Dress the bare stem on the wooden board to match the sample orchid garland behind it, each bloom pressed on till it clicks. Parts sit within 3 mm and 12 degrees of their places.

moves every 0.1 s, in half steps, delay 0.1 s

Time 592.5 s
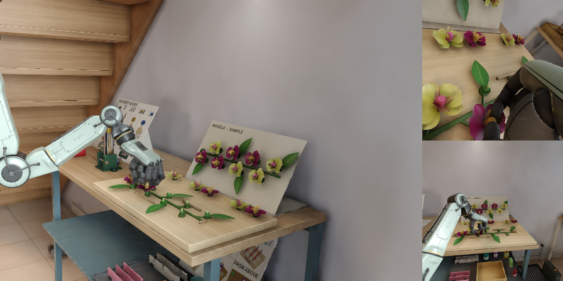C511 R452606572501600500594499466001t522541628i525567630m508554576r487552567e351590550

R498508500
R500498500
R500498500
hold
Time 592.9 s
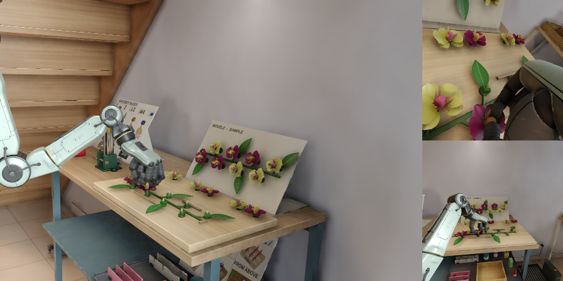C511 R452606572500600500594500466001t522541628i525567630m508554576r487552567e351590550

hold
Rt500503499i500497499
Rt500499500i500499500
Ri500501500
R500500500t500499500
Rt500499500i500502500
Rt500498500i500502500
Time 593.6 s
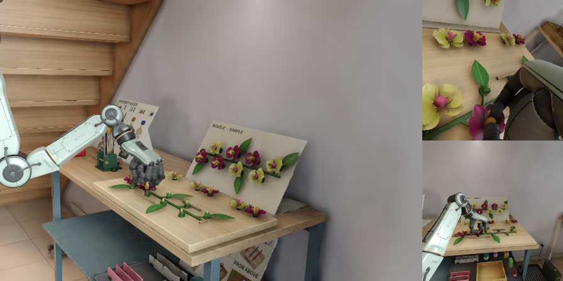C511 R452606572500600500594500466003t522540629i525568630m508554576r487552567e351590550

Rt500495500i499505500m500500501r500500501
Ri499507500m500499506r500498505
Rt500498500m500499507r500499506
Rm500500507r500499506
R500496500t500501500i500501500m500500507r500499506
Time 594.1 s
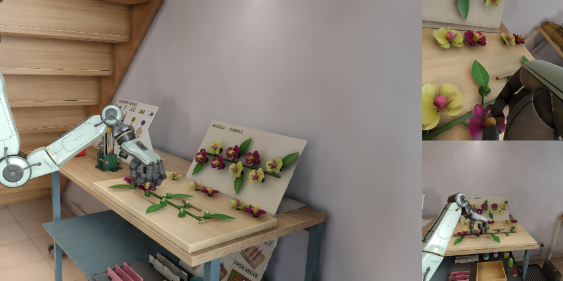C511 R452606572500600500594500466010t522535629i524575630m508553581r487551572e351590550

R500490500m500499506r500498505
R500480500r500498504
R500472500
R508472500t500499500i500501500
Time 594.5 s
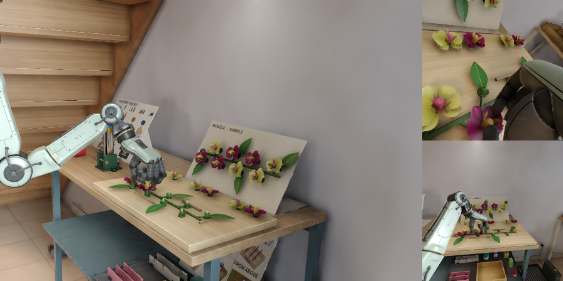C511 R452604572500600500594500466009t522536629i524576631m508552589r487549579e352590551

R523476504500498500500m499500501
R542484508
R563494511500498500500
R584498513500496500500
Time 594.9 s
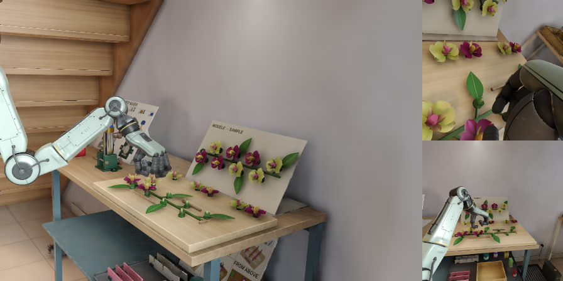C511 R457599573500600500594500467010t522535629i524577631m508552589r487548579e359588553

R601500518500496500500
R612500520500496498500
R614498519500494498500
R605498517
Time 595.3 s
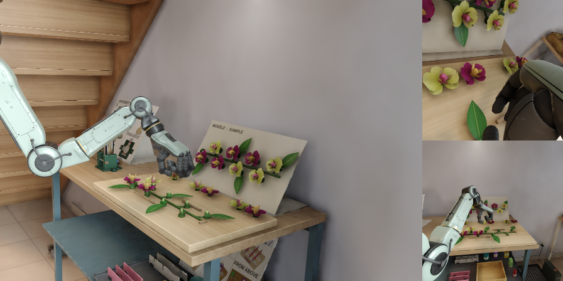C511 R478599576499600500595501470011t522535629i524577631m507552590r487548579e376581557

R590500516501496496500
R571502511501496496500
R550502507
R527500505
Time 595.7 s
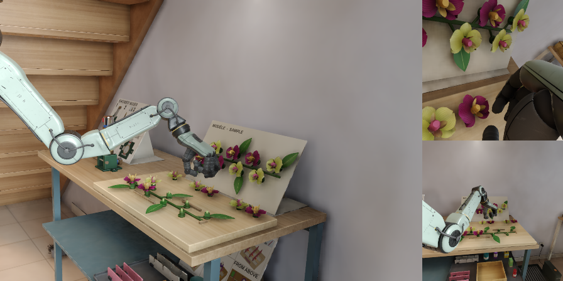C511 R498599579499600500596501473011t522535629i524577631m507552590r487548579e391572560

R511500504
hold
hold
hold
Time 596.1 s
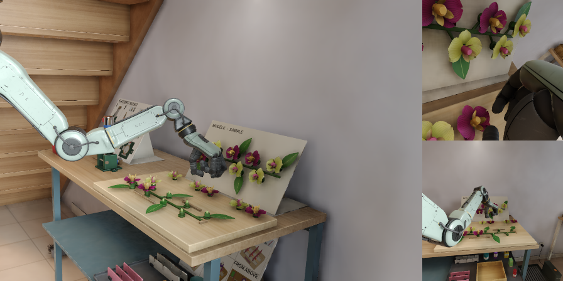C511 R502599580500600500596500473011t522535629i524577631m507552590r487548579e393570561

R509514502
R519528505
R519534505
R513532504
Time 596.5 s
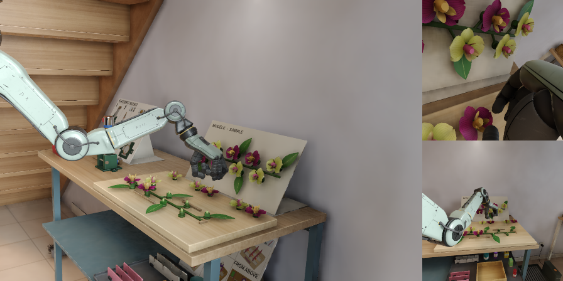C511 R504602581500600500596500473011t522535629i524577631m507552590r487548579e394569561

R506528501
R500522500
R500518500
R500514500
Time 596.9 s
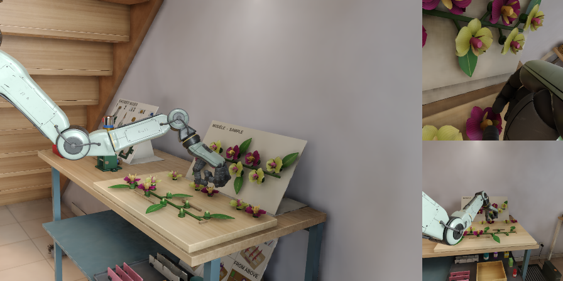C511 R505608581500600500596500473011t522535629i524577631m507552590r487548579e394569561

R500506500
hold
Rt500502500i500498500
Rt500505500i500495500
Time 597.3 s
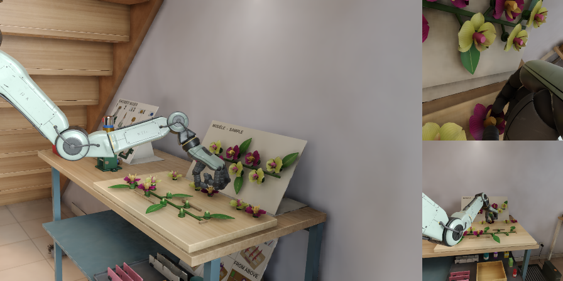C511 R505610581500600500596500473011t522535629i524577631m507552590r487548579e394569561

hold
Ri500495500
Ri500495500
Rt500501500i501495500
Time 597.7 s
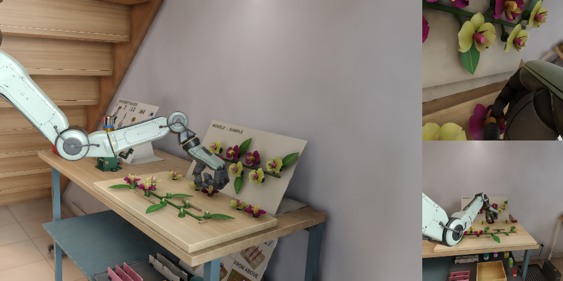C511 R505610581500600500596500473003t522540629i524572631m507552590r487548579e394569561

Rt500502500i501495500
Rt500504500i501495500
Rt500499500i500499499
Rt501502499i500498498m500500499r500500499
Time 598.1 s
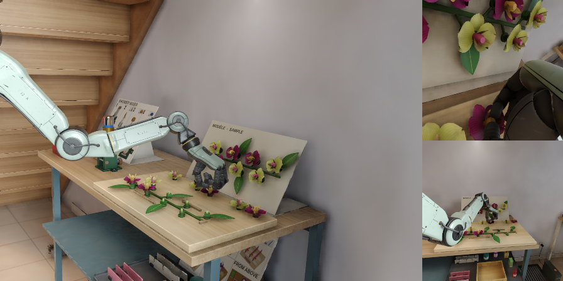C511 R505610581500600500596500473000t522541629i525567632m507552590r487548579e394569561

Rt501504497i501496497m501500496r500500497
Rr500500496
Rt501506498i501495498m500500496r500500496
Ri500494498m500500496r500500497
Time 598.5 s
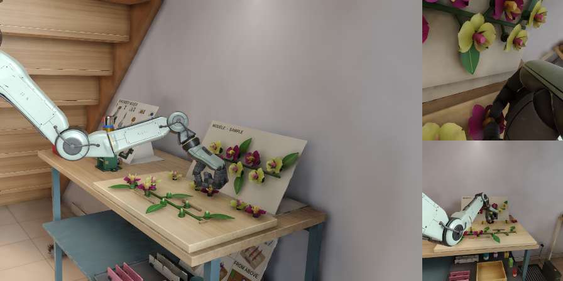C511 R505610581500600500596500473000t522541629i525567631m508552586r487548576e394569561

Rt501507497m500500496r500500497
Ri501494497m500500496r500501497
hold
R500500500t500504498i500497498m500500496r500501497
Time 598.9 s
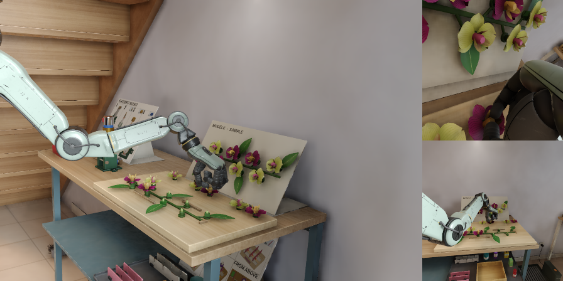C511 R505610581500600500596500473000t522541629i525567631m508552581r487549572e394569561

R500494500m500501498r500501498
R500484500m500501500r500501499
R500470500r500501501
R498462500m500500502
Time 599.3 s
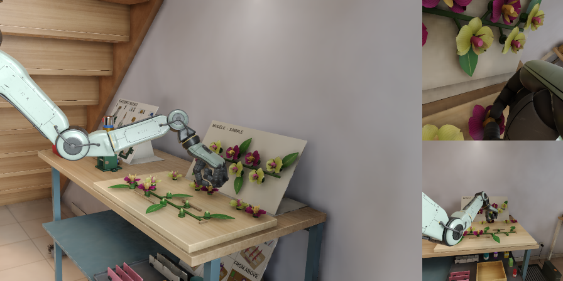C511 R505607581500600500596500473000t522541629i524567631m508553579r487550570e394569561

R487456496
R472454491
R450460485r500499501
R431468478i501496498
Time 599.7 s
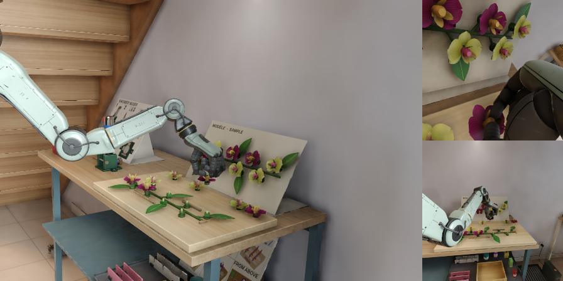C511 R501598580501600500596499473000t522541629i524567631m508553580r487551571e394570561

R414484473t501505498m500500499r500500499
R403498469t501506497i501495497m500501497r500501498
R407508471r500501497
R422512476t501507497i501494497m500501497r500501498
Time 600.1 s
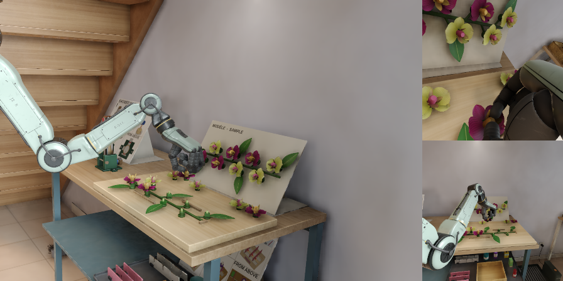C511 R482595574501600500596499473001t522541629i525567631m508554578r487551570e381579557

R444512482r500501498
R463512489
R482508493
R493504497t500506497i501495497
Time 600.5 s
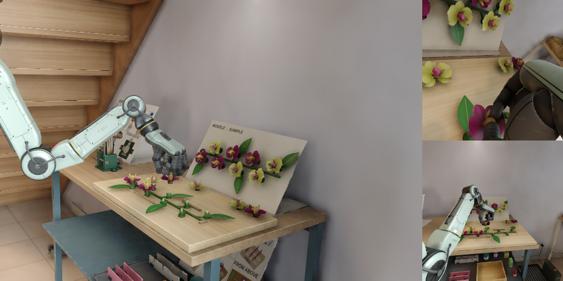C511 R471597571501600500596499473001t522541629i525567631m508554576r487552568e370584554

Rt500504498i500497498
Rt500503498m500499502r500499502
R500502500m500499503r500499503
R500514500500502502500m500499503r500499503
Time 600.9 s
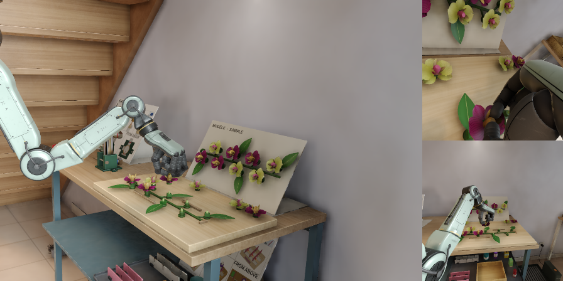C511 R471597571500600500596500473001t522541629i524567631m508554577r487551569e369584554

R502528500500504500500i501497499m500500502
R502528500500504500500
R500522500
R498516500
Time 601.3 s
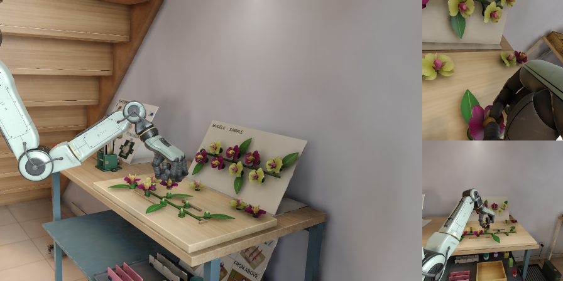C511 R471602571499600500596501471000t522541628i525567631m508553580r487550571e368585554

R500512500
R500508500
R500510500
R498514500t501504499
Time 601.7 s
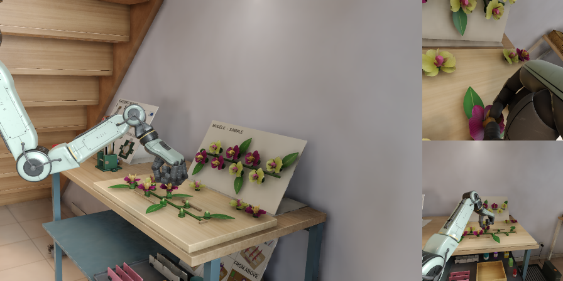C511 R471605570500600500596500471000t522541628i525567631m508553580r487550571e367585553

R498514500
R498518500t501504498i500496498
R498520500500500500500t501505498m500500499r500500499
R498520500m500500498r500501498
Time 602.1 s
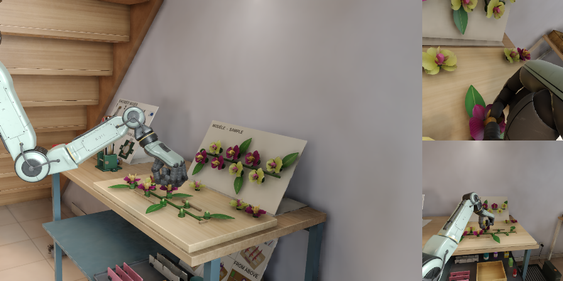C511 R471606571501600500596500471001t522540628i525567630m508553580r487550571e366586553

R498518500t501506498i501495499m500500497
R498508500t501507498r500501498
R500498500
R500498500m500501499
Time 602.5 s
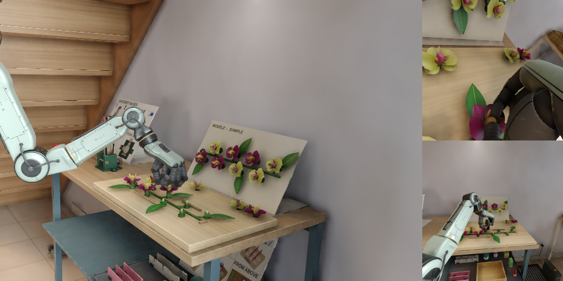C511 R471606571500600500596500471000t522541629i525567630m508553577r487552568e366586553

R500498500
hold
hold
hold
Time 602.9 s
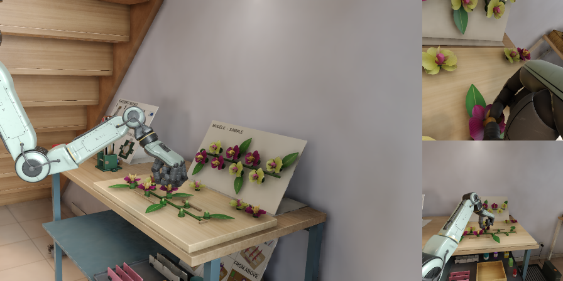C511 R471606571500600500596500471001t522541629i525567631m508554576r487552568e366586553

Rt501505497i501496498
Rt500502499i500499499
Rt500499500i500501500
hold
Rt500498500i500501500
Ri500502500
Rt500497500i499503500
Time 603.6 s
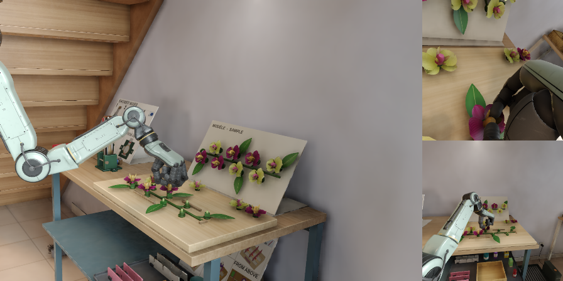C511 R471606571500600500596500471003t522539629i525568631m508554576r487552568e366586553

Rt500494500i499508500m500499504r500499503
Rt500496500m500498508r500497507
Rt500499500m500498509r500497508
Rm500500507r500499506
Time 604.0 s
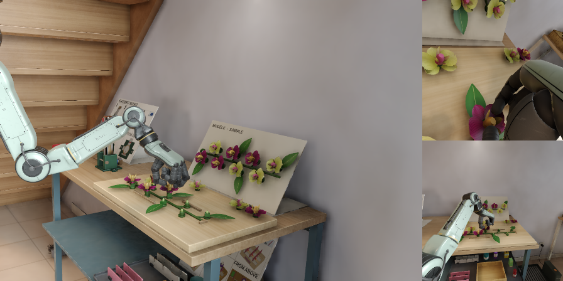C511 R471606571500600500596500471011t522535629i524576631m508552582r487549573e366586553

R500494500m500500505r500500505
R500486500m500500504
R500476500
R500470502i499501500
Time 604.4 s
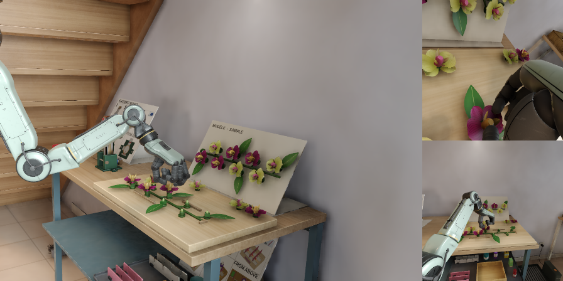C511 R471604571500600500596500471010t522535629i524577631m508552589r487549579e367585553

R498470513
R497478527
R494490546
R494498564500498500500
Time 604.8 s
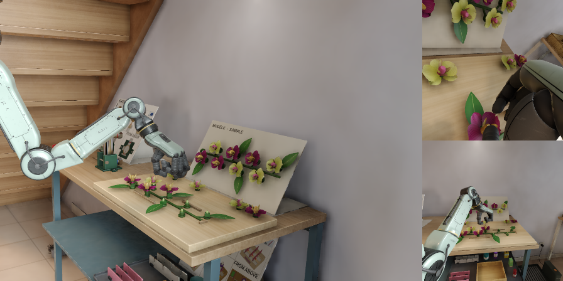C511 R471599575500600500596500471010t522535629i523578631m508552590r487549579e369584555

R493500581
R491500593
R490500598500498500500
R490498598
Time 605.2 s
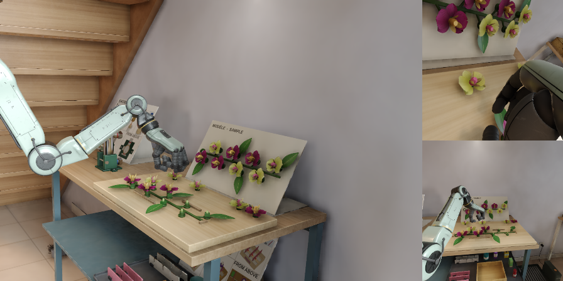C511 R469599593500600500596500472010t522535629i523578631m508552590r487549579e371583562

R490500598
R491500595500498500500
R492502585
R493500571
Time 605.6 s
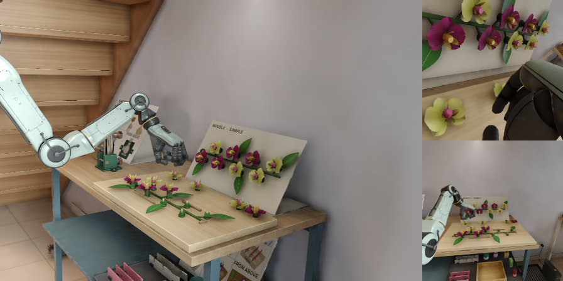C511 R467599614500600499596500473010t522535629i523578631m508552590r487549579e373579572

R493500550
R496502531
R499502516
hold
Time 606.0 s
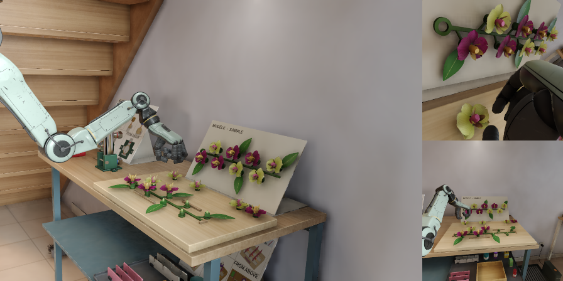C511 R466599624500600499596500473010t522535629i523578631m508552590r487549579e374576578

hold
hold
R513514502
R523528504
R523532504
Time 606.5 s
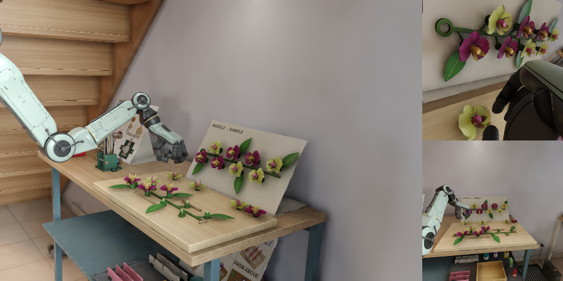C511 R467600625500600500596500473010t522535629i523578631m508552590r487549579e375576578

R517530503
R508526500
R502522500
R500518500502498500500
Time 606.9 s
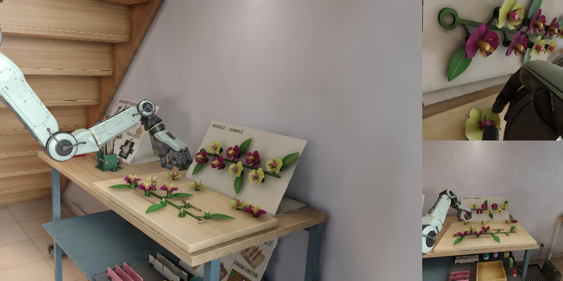C511 R470607625500600500596500473010t522535629i523578631m508552590r487549579e376575578

R500514500
R500506500500500500500
hold
hold
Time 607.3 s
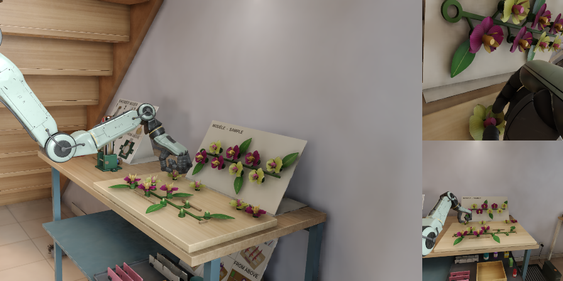C511 R471610625500600500596500474010t522535629i523578631m508552590r487549579e375576577

Rt500502500i500498500
Rt501505500i501494500
hold
Rt500503500i501494500
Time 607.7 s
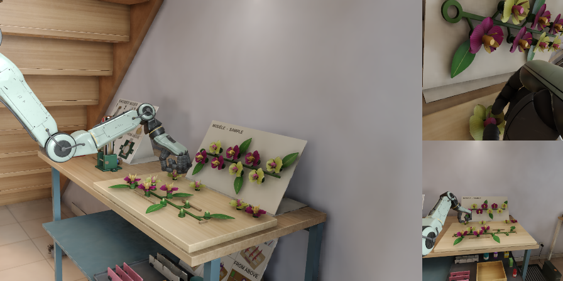C511 R471610625500600500596500474005t522539629i524574631m508552590r487549579e375576577

Ri501494500
Ri501494500
Rt500502500i501494500
Rt500500499i500499499
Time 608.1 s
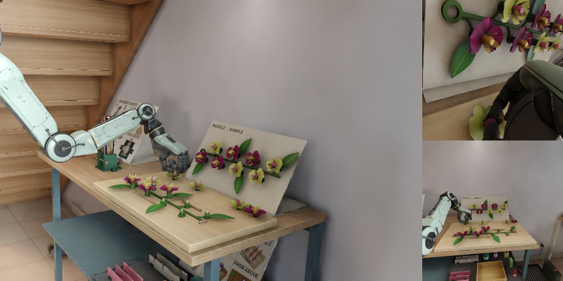C511 R471610625500600500596500474000t522540629i525567632m508552590r487549579e375576577

Rt500503498i500498497m500500499r500500499
Rt500505497i500496496m500500496r500500496
Rt501506497i501495497
Rm500500496r500500496
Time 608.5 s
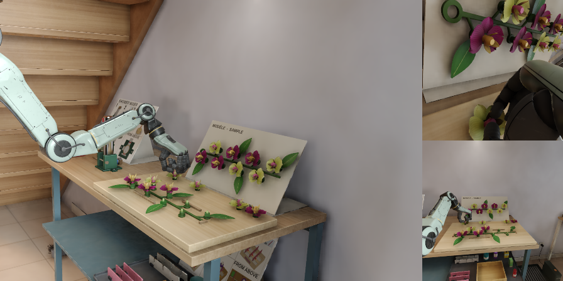C511 R471610625500600500596500474000t522540629i525567630m508552587r487549577e375576577

Ri501494497m500500496r500500497
Rm500500496r500500497
Rm500500496r500501497
hold
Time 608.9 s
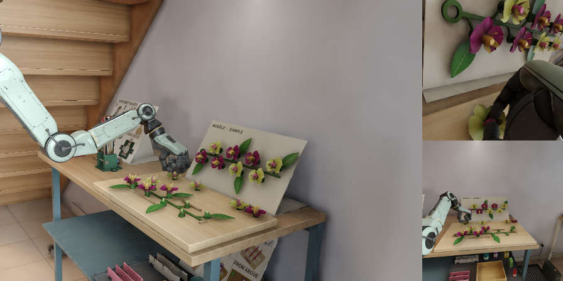C511 R471610625500600500596500474000t523540628i525567631m508552582r487549573e375576577

R500492498m500500496r500501497
R500484498
R500472500t500506497m500501497r500501497
R500462498
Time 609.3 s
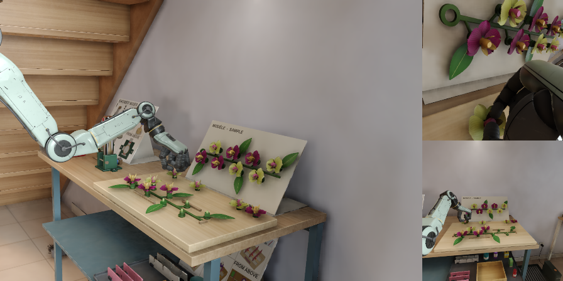C511 R470608625500600500596500474001t523540628i525567631m508552577r487550569e376576577

R500454488
R498454470
R498460447
R499470427
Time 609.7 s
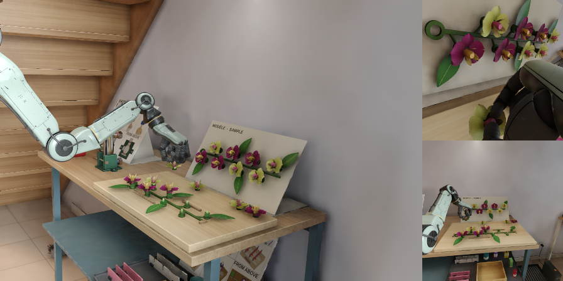C511 R470598621500600500596500474001t522540628i525567631m508553576r487551568e377575577

R499484409
R499494394
R497500389
R497500389
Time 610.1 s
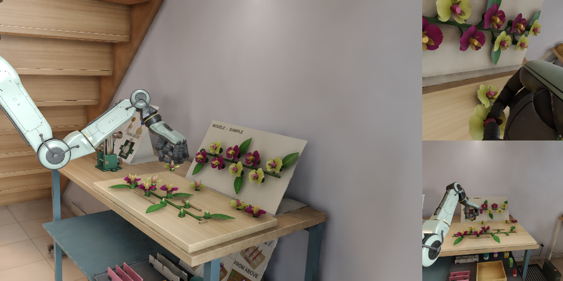C511 R470595600500600500597500474001t522540628i525567631m508553576r487551568e375579568

R497500389
R497500389
R497502389
R496502393
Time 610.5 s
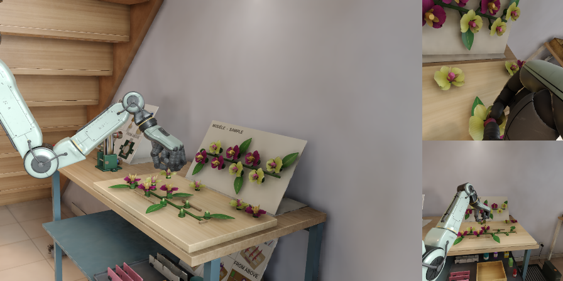C511 R469595575500600501597500474001t522540628i525567631m508553576r487551568e370584557

R496504405
R497510419
R499512441
R501510461
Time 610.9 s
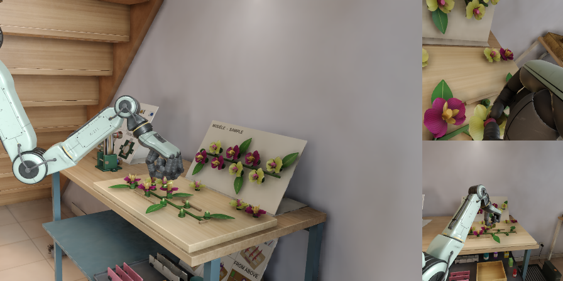C511 R468596555500600501597500474001t522540628i525567631m508553576r487551568e367586549

R500506480
hold
hold
hold
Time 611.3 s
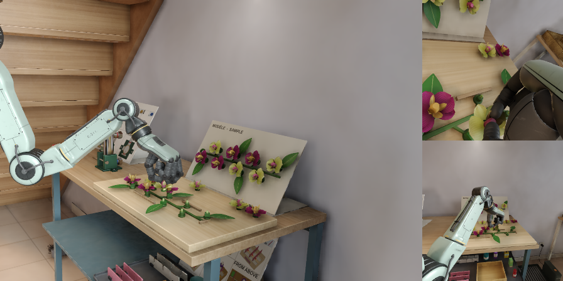C511 R468597552500600500596500474001t522540628i525567631m508553576r487551568e366586547

hold
R500498500e504506501
Re509512502
Re513518502
Re517522503
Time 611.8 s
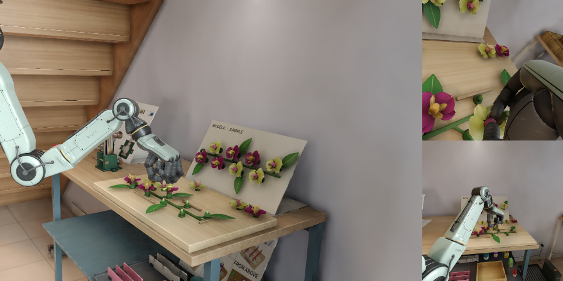C511 R468597552500600500596500474001t522540628i525567631m508553576r487551568e367587547

Re521526502
Re523528504
Re525528503
Re527528503
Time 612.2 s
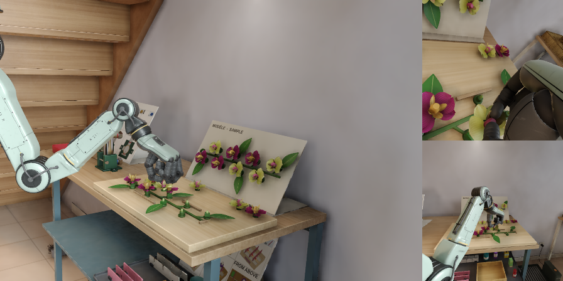C511 R468597552500600500596500474001t522540628i525567631m508553576r487551568e371593547

Re527528503
Re525524503
Re523520504
R500500500e519518503
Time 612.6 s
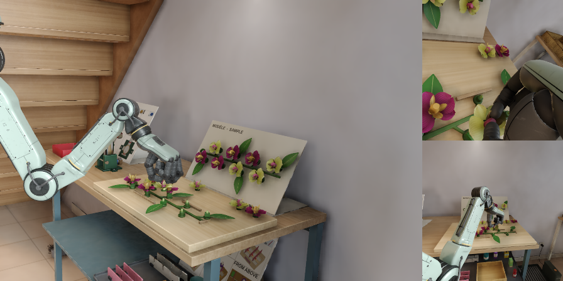C511 R468597552500600500596500474001t522540628i525567631m508553576r487551568e376599548

Re514514501
R500502500
R500502500
hold
